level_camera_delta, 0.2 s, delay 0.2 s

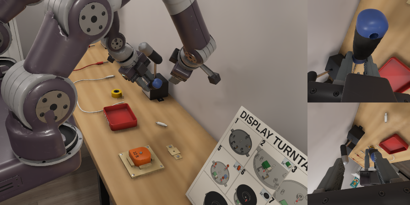R 84 457 942, -14 64 75, -44 64 -63, 62. L -9 563 1048, 50 83 26, -61 55 -58, 27. Base. Camera 1589, 1 52 85, 100 -1 0

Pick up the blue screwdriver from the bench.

R500500500 L561471492493497473490 B500500500
